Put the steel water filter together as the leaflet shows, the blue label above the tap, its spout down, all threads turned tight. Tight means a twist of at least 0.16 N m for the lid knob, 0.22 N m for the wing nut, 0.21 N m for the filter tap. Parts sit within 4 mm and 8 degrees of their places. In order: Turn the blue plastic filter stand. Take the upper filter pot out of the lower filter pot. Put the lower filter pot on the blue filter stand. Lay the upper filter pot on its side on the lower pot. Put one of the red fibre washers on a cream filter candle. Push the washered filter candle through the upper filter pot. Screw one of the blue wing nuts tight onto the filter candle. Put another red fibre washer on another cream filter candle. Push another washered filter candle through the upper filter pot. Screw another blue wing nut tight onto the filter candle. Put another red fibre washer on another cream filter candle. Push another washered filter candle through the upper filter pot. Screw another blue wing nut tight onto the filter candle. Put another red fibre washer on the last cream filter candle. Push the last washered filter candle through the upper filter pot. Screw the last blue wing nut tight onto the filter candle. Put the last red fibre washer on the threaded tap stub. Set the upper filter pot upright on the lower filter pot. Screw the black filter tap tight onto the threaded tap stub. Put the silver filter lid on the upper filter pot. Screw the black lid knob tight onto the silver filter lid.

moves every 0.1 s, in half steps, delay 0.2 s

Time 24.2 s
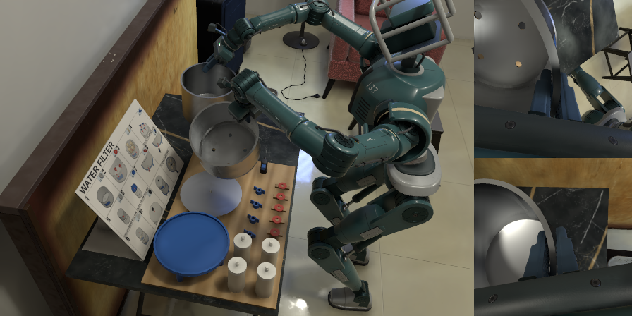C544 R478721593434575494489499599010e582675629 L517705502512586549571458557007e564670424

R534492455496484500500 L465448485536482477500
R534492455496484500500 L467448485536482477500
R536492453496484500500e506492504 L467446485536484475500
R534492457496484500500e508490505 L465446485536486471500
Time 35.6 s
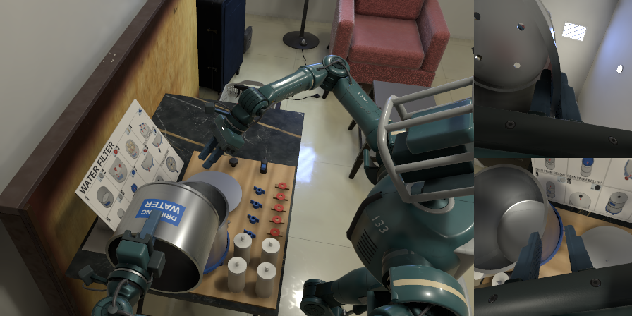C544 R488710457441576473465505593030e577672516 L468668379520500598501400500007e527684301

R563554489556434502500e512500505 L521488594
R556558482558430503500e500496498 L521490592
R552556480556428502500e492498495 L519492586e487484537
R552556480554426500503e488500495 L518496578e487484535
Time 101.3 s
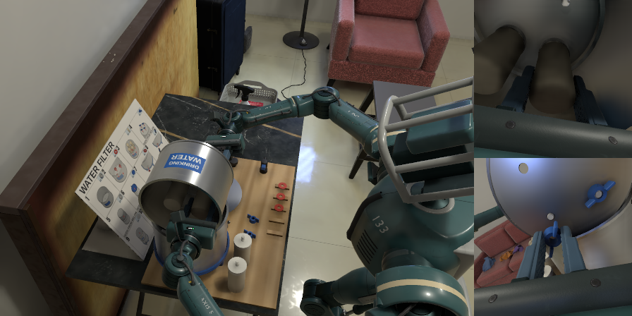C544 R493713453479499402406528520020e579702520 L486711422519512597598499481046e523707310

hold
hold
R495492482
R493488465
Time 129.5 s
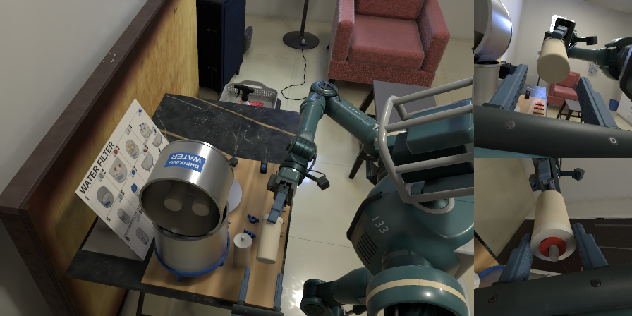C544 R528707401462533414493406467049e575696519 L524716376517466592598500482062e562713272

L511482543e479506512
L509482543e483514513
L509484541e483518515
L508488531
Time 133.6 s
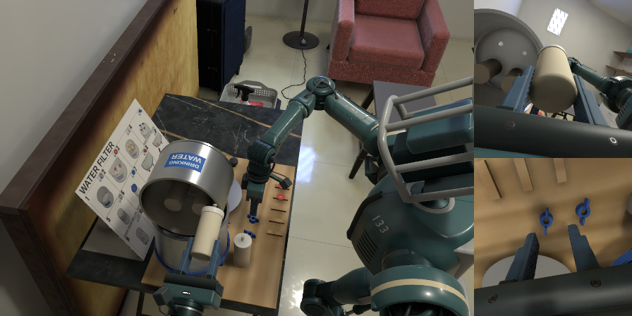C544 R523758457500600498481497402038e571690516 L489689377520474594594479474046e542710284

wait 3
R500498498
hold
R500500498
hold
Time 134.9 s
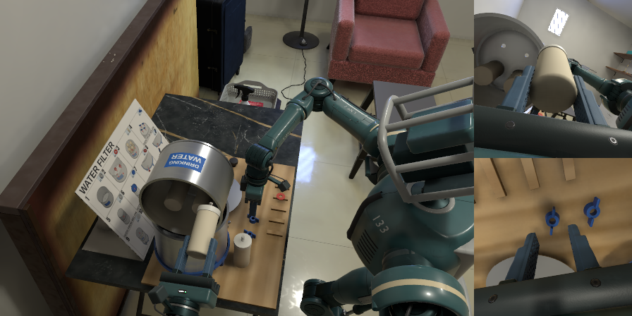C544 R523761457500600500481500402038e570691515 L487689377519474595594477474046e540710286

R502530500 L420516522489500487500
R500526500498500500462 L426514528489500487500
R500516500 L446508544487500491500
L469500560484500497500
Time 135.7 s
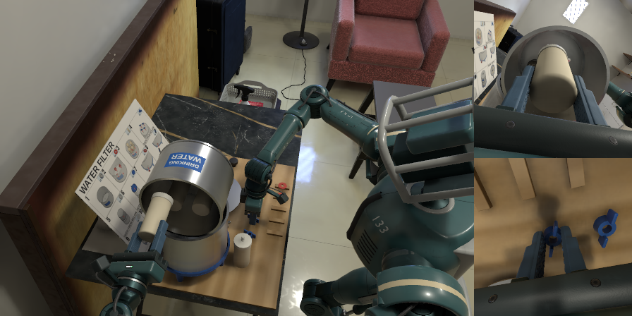C544 R524773457500600500481500402020e568697514 L462694393519490598589460479046e521704312

L515496561
L514498557498500500500
L514500557e492492523
L514500557
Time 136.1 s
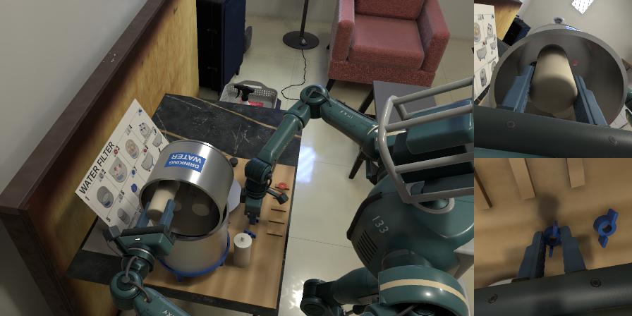C544 R524773457500600500481500402020e568697514 L464693406518498598590460482046e520702316

L514500557
L512500553
L507500533
L503500512
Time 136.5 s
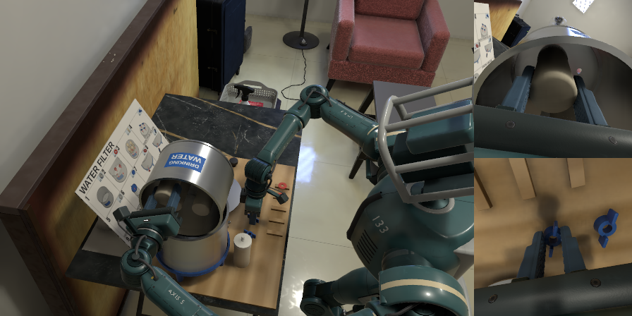C544 R524773457500600500481500402020e568697514 L467693418518498598590460483046e518701321

hold
hold
R496456500494506500500
R490414501484514499500
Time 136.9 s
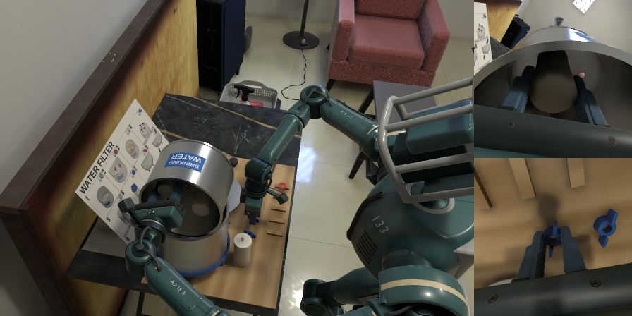C544 R524773457500600500481500402020e568697514 L468693423518498598590460483046e518701324

R476400502462530495500
R464410503443546489500
R456412504433554483500
R456412504430554474500e525508514 Le500500500
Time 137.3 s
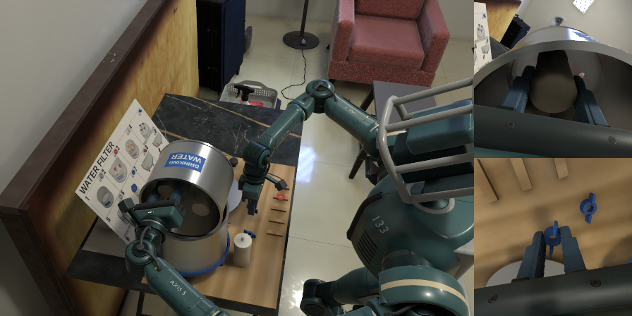C544 R521759457501599486470487406020e573693517 L468693422518498598590460483046e518701324

R454410504428550466500e509510507
R453410506431544462500
R455410508431540456500
R455408510432534452500
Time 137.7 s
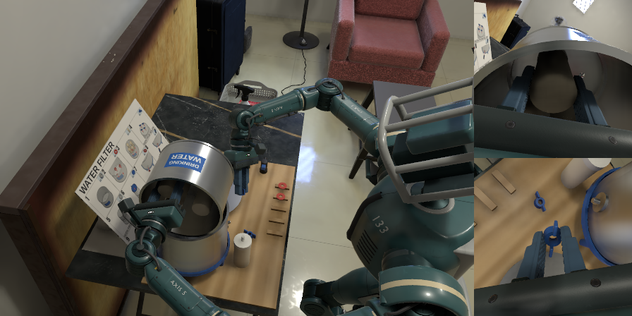C544 R512740458504580440432457440020e579695521 L468693423518498598590460483046e518701324

R455406510432528446500
R455408510432522444500
R452416504432520446500
R446430498434522449500
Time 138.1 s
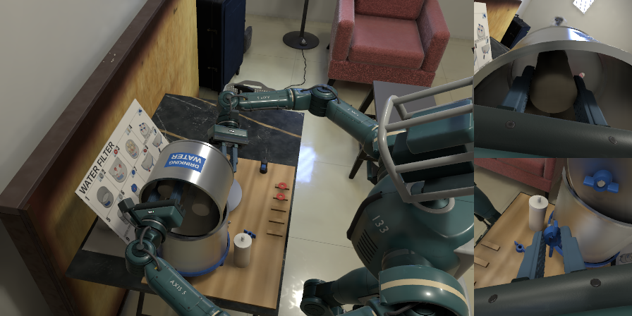C544 R502720460505540408408467481020e574699518 L468693423518498598590460483046e518701324

R439450487440528453500e487534487
R435466481445534458500e502532498
R434476475447536460500e510538501
R438482477453534464500e514536501
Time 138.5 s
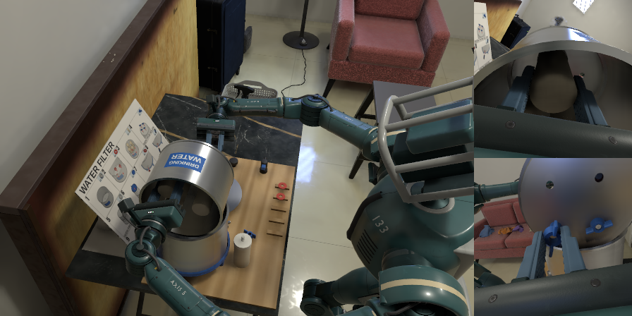C544 R490705460494494400400501506020e569706513 L468693423518498598590460483046e518701324

R459492485470524476500
R485500493
L502498500
hold
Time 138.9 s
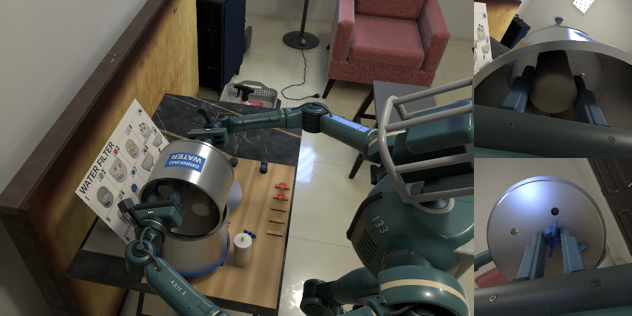C544 R478700456467468411407529524020e571712514 L467693423518498598590460483046e518701324

hold
hold
R498494500510494497500 L500500502
R494488502522488496500 L502502504
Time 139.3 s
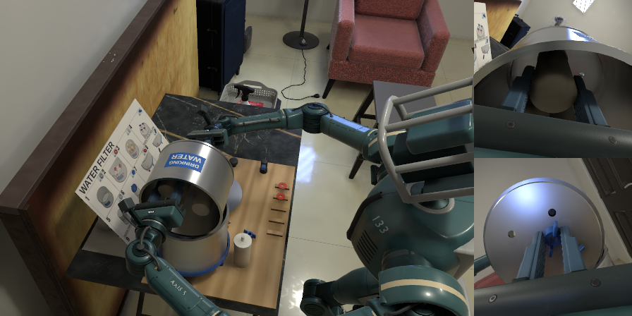C544 R478701456466468412408530524020e571712514 L468693423518498598590460483046e518701324

R492484503529486494500 L503502508
R492486501529486494500 L503500512
R492486503527486494500 L503500514
R492486503527488494500 L503500514
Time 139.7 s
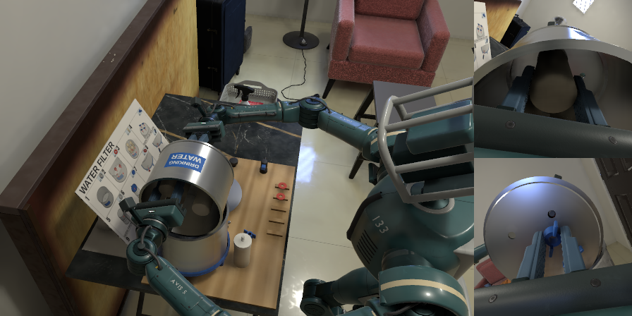C544 R477698456473483405407530521020e567706512 L468694424518498598590460483046e517701324

R496490504 L503500514
R500496502506498498500 L505498512
L503498508
hold
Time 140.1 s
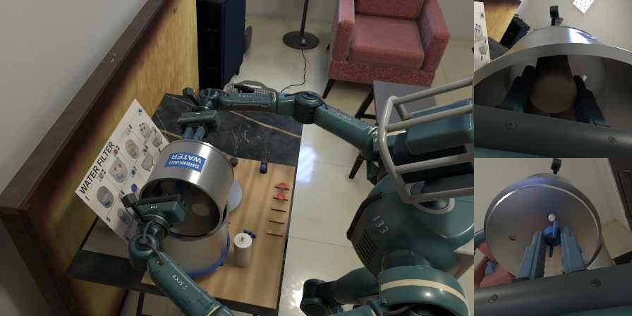C544 R475696457479498402406530519020e562698508 L469694427518498598590460483046e517701326

hold
hold
R493494481
R489488467
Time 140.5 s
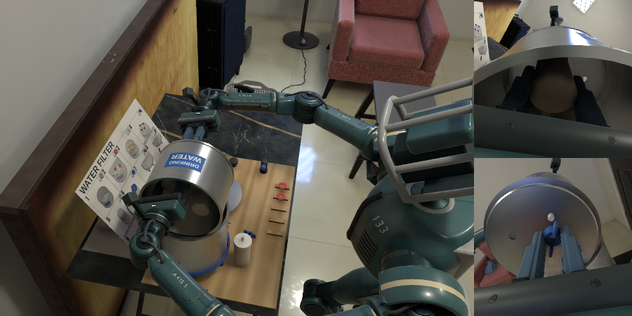C544 R475696457479498402406530519020e562698508 L469694428518498598590460483046e517701326

R491486463
R492490471
R496494478
R495498482500500498500
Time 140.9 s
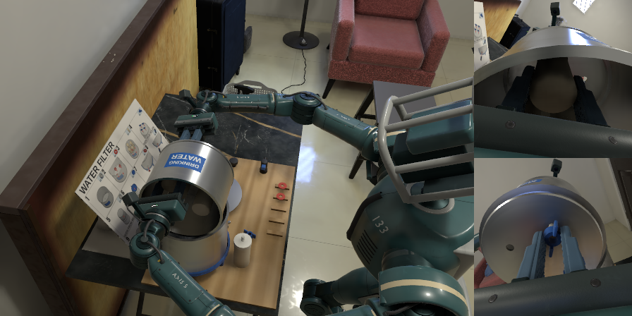C544 R474694451479498402406530519020e560698507 L469694428518498598590460483046e517701326

R497498492497500486500 L500500500
R496496496494500471500
R498500498491500463500
R500504496491500463500
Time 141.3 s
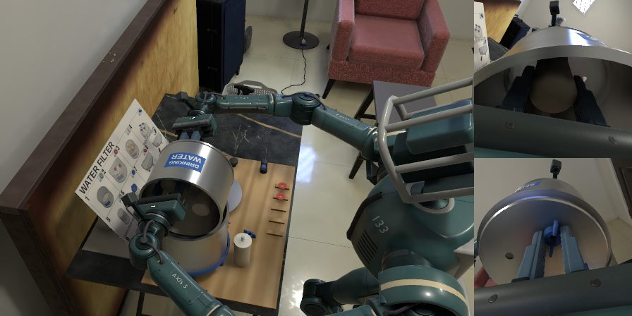C544 R473693449479498402409536519020e559697506 L469694427518498598590460483046e517701326

R502504496491500463500e502490504
R506500496491498461500
R506498504491498461500
R503500510493498465500
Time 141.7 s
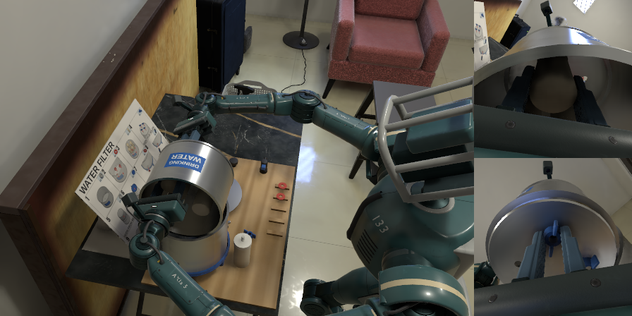C544 R473694449479498402422560516020e560696506 L469694427518498598590459483046e517701326

R499500510494498477500
hold
hold
hold
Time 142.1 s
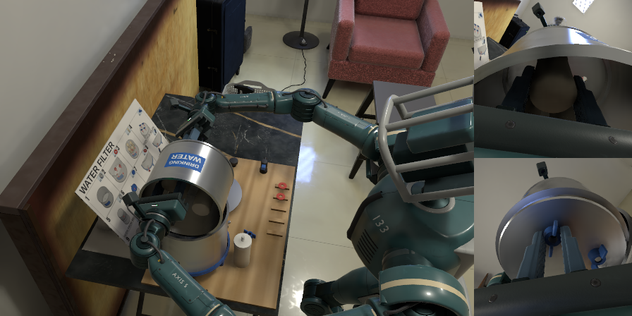C544 R473694449480498402435575512020e560694506 L469694428518498598590459482046e517701326

R500500506494500473500
R500500502488500447500
R500500500485500435500
R500498498487498439520
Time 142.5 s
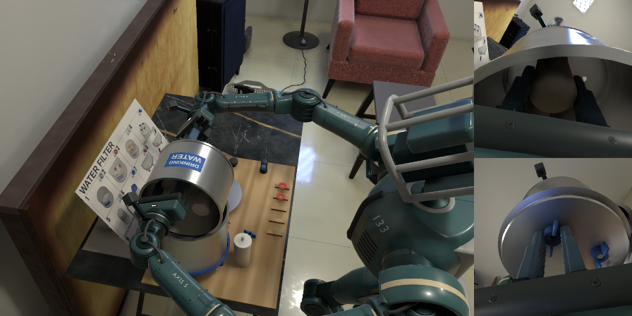C544 R473694449480498402446583510020e559694506 L469694428518498598590459483046e517701326

R498498498491498463500
hold
R500502500500500498500
R502500500500500500510
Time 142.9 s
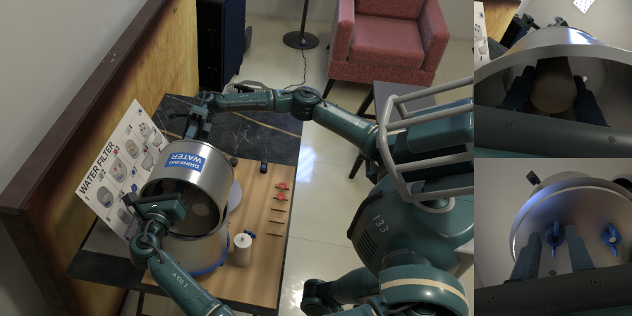C544 R473693449480498402477597503036e559693506 L469694427518498598590460483046e517701326

R506492506
R509486511
R520490506
R531498494500500502500e530492526
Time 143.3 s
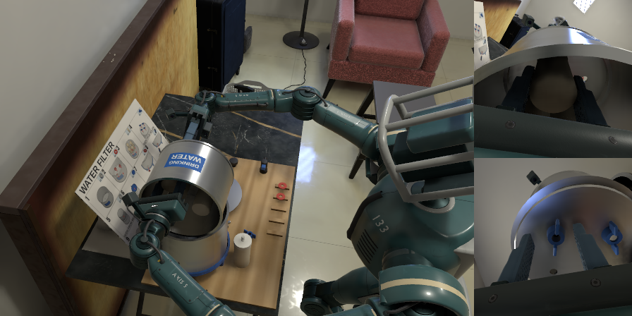C544 R473692450480498402478597503050e560693506 L469694427518498598590460483046e517701326

R533492493
R529482494500500502500
R522472496
R514468497502500502500
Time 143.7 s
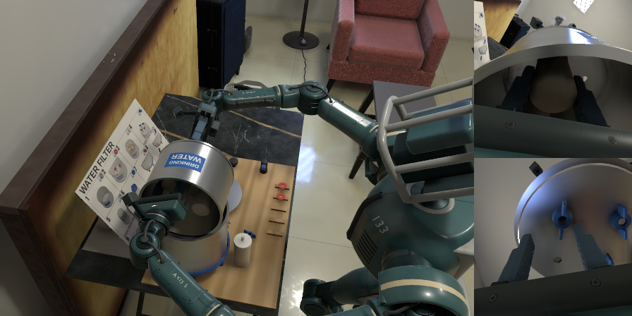C544 R479691449480498402477597503050e565691511 L469694428518498598590460483046e517701326

R500466500502500504500
R490464503
R480474504
R469484506500500502500
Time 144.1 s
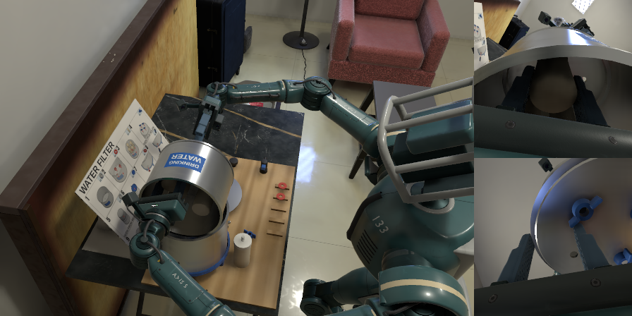C544 R481684449479498402475597504050e567688513 L469694428518497598590460482046e517701326

R465490507500500504500
R463494507
R467504507
R472516504500500502500
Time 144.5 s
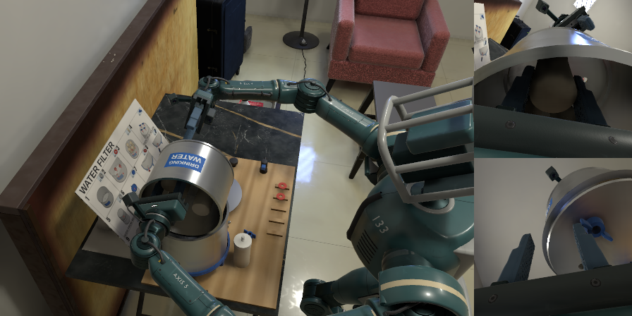C544 R475681450480498402473596503050e562687508 L469694428517498598590460483046e517701326

R478528504502502504500
R486536501
R498536500
R508534497500500502500
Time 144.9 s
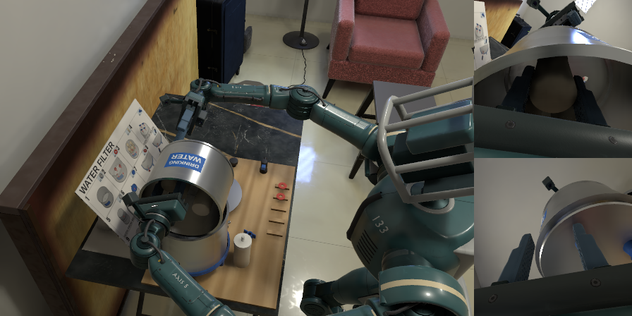C544 R469684451480498402471596504049e556689501 L469694428517499598590459484046e517701326

R523528494
R531520492502500502500e533502535
R537512491502500502500e531494535
R537508491502500502500
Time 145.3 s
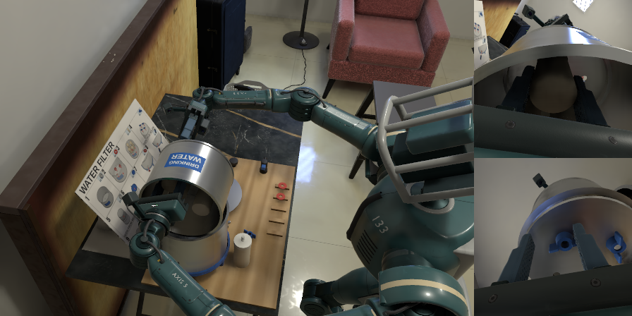C544 R472691450479497402470595504049e558692504 L469694428519499598590459482046e517701326

R537498493502498502500
R531484494
R525474494500500502500
R516466495500500504500
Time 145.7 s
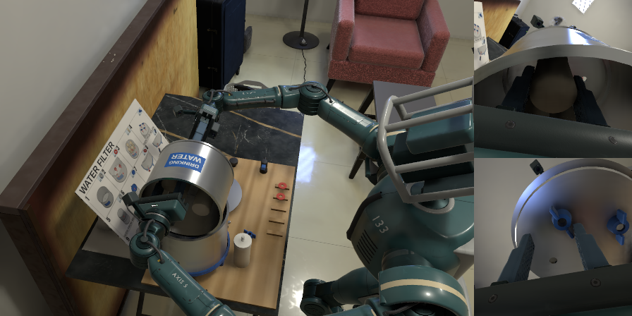C544 R479691449480498402468595505050e565691511 L469694428519498598590460482046e517701326

R504462500
R494464502
R482472505500500502500
R471480506500500504500
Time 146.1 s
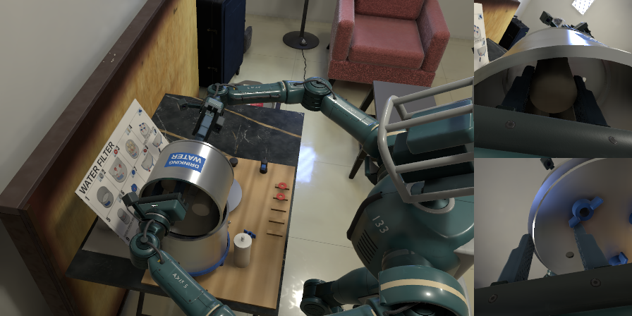C544 R482685448479498402467594505050e568689513 L469693428518497598590460482046e517702326

R465486507
R465492509500500502500
R467502507502500502500
R469516506502500502500
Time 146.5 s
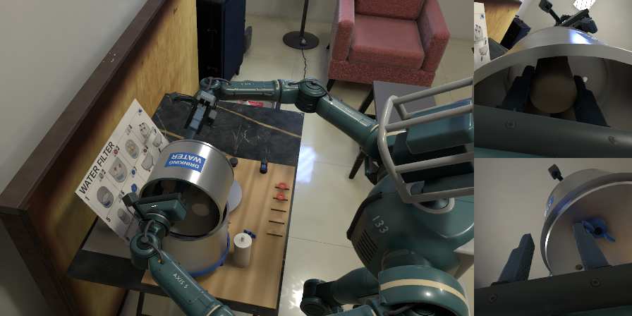C544 R476681450480498402465594505050e563687508 L469694427518498598590459483046e517701326

R476526504500502504500
R484532503
R496534500
R504534496502500502500
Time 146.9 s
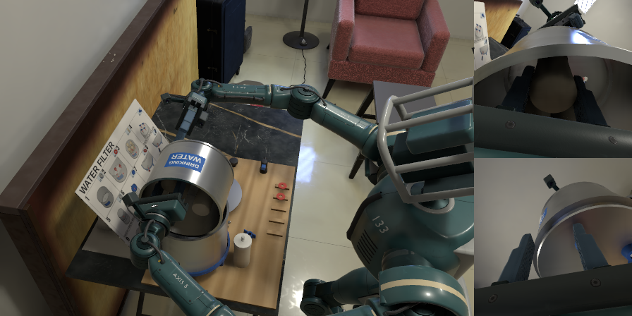C544 R470684451480498402463593505049e557689502 L469694427517498598590459483046e517701326

R506522498
hold
hold
R500500498
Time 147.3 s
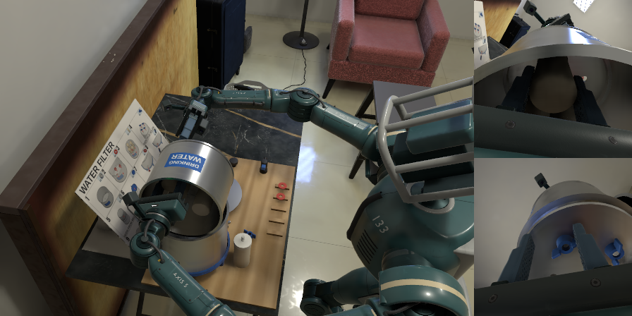C544 R471690450480498402462592506050e557692503 L469694428518498598590460483046e517701326

R502502498
R514508495
R527514492500500502500
R535514493e532498533 L500498502502498500500
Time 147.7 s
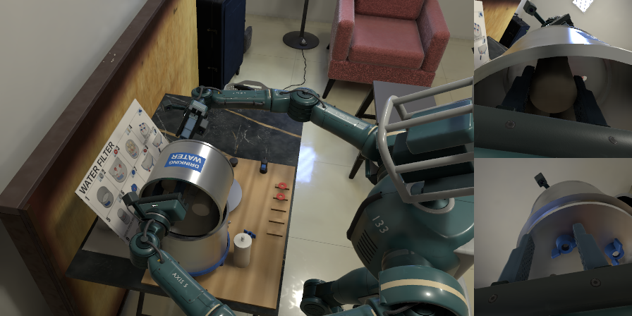C544 R471690450480498402462592506050e557692503 L469694427519498598590460482046e517701326

R537510491502500502500e536496533
R535500491502500502500
R533488495
R526478496500498502500
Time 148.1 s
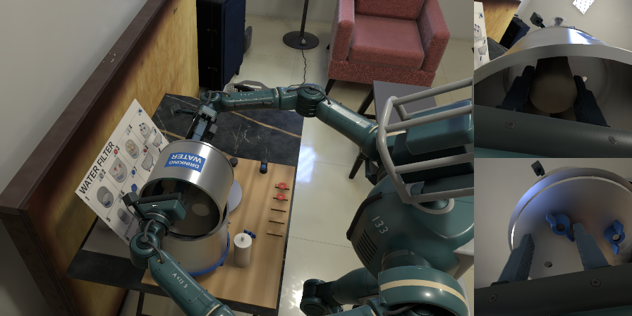C544 R478692448479498402461592507050e563692510 L469693428518498598590460482046e517701326

R518466497
R506462498500500502500
R496464502500500504500
R484470505
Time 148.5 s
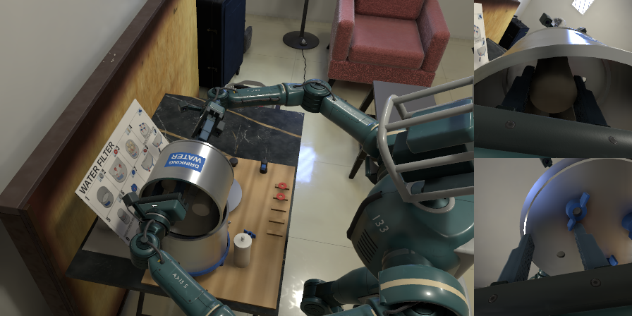C544 R482688448480498402460591507050e568691513 L469693428518497598590460482046e517701326

R473480506500500502500
R467484507
R465486507500500504500
R465498507
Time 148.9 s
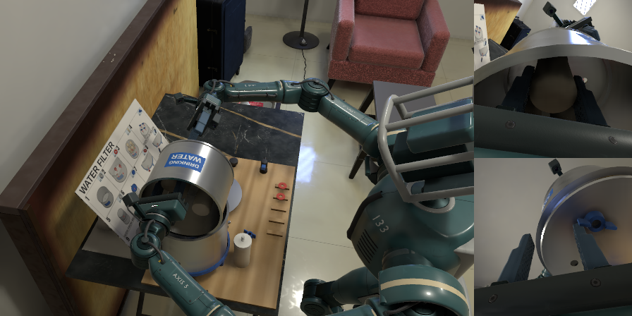C544 R479682448480498402458591507050e565689511 L469694428517497598590460483046e517701326

R469512506502502502500
R474524504502502502500
R482532503
R492536499500500502500
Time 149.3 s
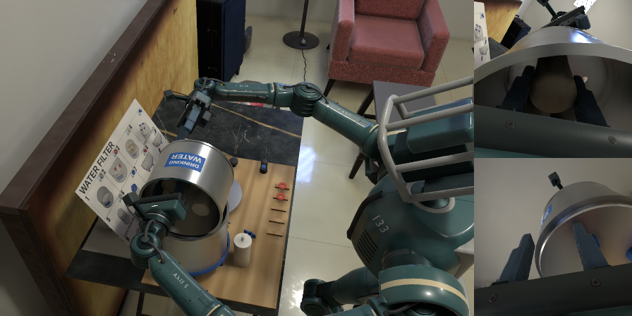C544 R472682450480498402456590507049e559688505 L469694428517498598590460483046e517701326

R504534498
R516532495502500502500
R527526492502500504500e528502528
R533520491e530502530
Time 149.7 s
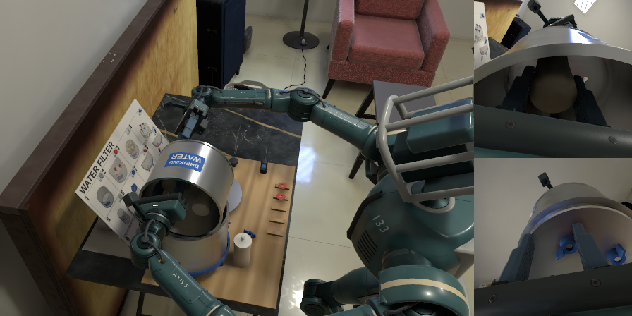C544 R471689450480498402455589507049e557692503 L469694428518498598590460483046e517701326

R535514491500500502500
R535502493
R535488495502500502500
R529478494
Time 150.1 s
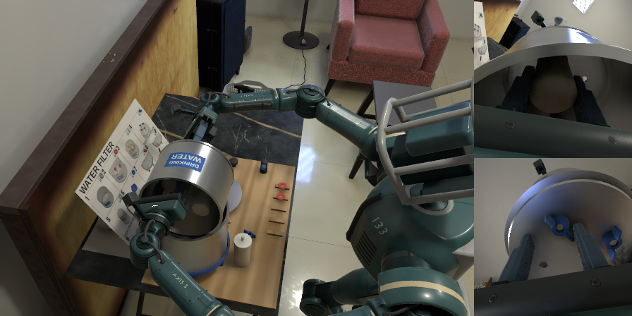C544 R478693448479497402453588508050e563693509 L469694428518498598590460482046e517702326

R520470496500500502500
R510466497500498504500
R500462500
R486468505
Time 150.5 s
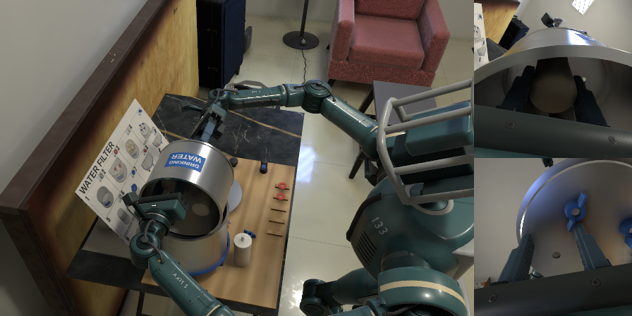C544 R483689447479498402452587509050e568692514 L469693428518497598590460482046e517702326

R475474506500500502500
R469480508
R467482507500502504500
R467496507
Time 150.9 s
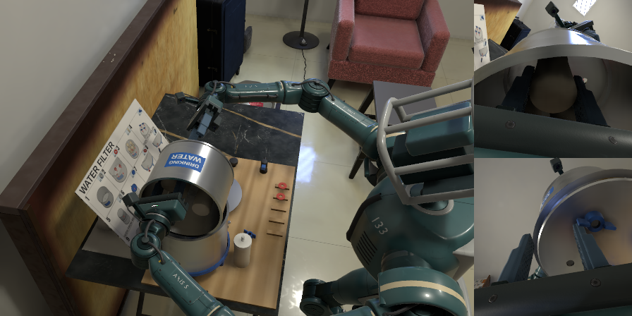C544 R479683448480498402451586509050e566689511 L469694428517497598590460483046e517702326

R469510506500500502500
R472522504500500502500
R478530502502500504500
R490536501
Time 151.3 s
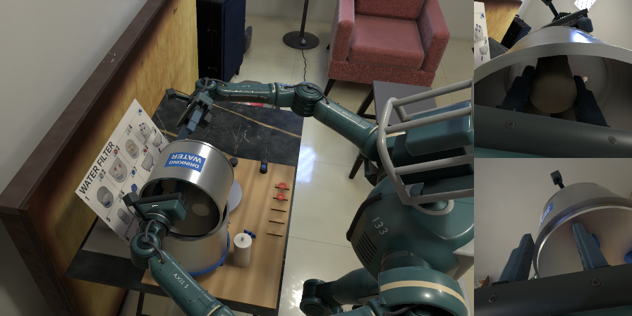C544 R473682449480498402449586508049e560689505 L469694428517498598590460483046e517702326

R500536498
R514534495500502502500e514508521
R521530492503502508497e526508528
R515522493511502541500e517514517
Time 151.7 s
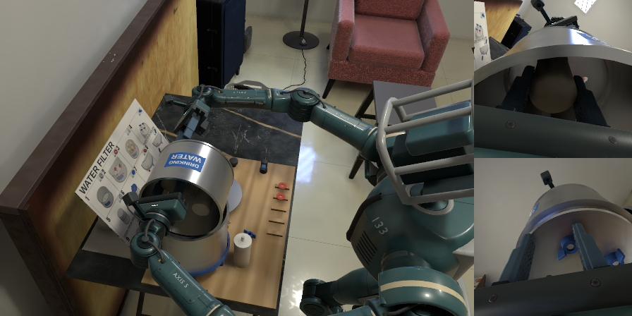C544 R471688449480497402447584509049e557692503 L469694428518499598590460483046e517702326

R505516492518500576496e500522502
R494512494521500594500e493518491
R492506495521502590500e491516491 Le500504500
R496502498514502557500
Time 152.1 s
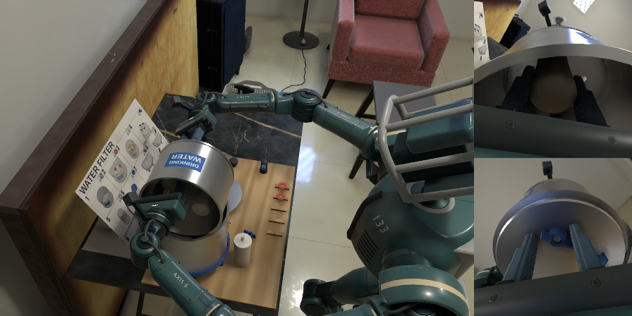C544 R473693448480498402420558515042e560695506 L469694428518498598590460483046e517701326

hold
R500500500500500504500
hold
hold
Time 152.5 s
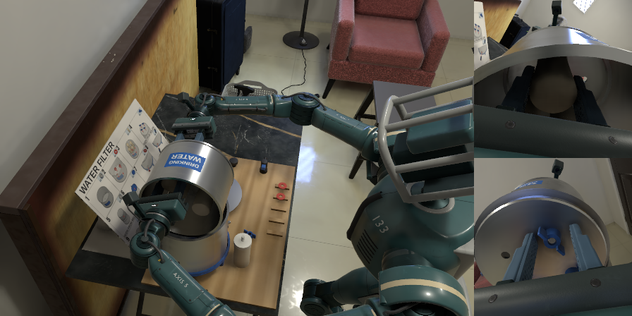C544 R473694447479498402405526519042e559697505 L469694428518498598590460483046e517701326

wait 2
R502502498
R504504498500500500460
R504502500500500500460
R502500502500500500460
hold
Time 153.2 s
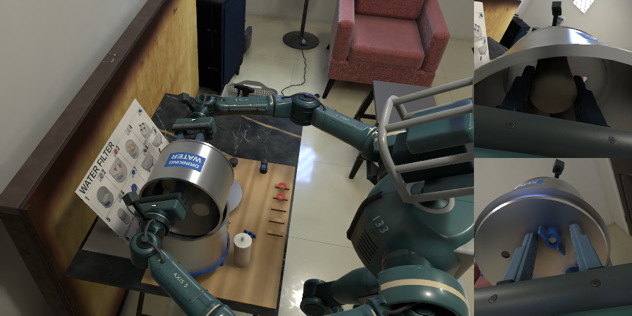C544 R473694447479498402405526519041e559698506 L469694428518498598590460483046e517701326

hold
hold
R500500500500500494500
R500500500493498465500
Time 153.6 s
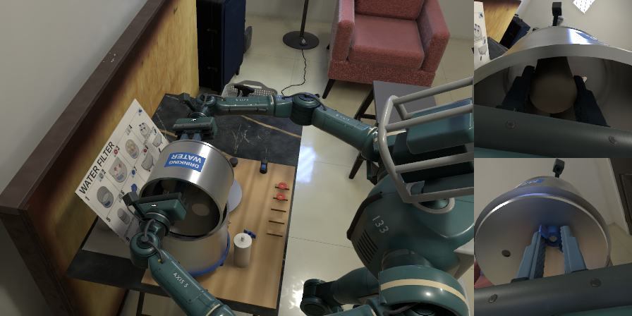C544 R473694447480498402405526519021e559698506 L469694428518498598590460483046e517701326

R500500500485498435500
R500500500482498418500
R500500500481498416500
R500500500481498416500e500482500 Le500504500
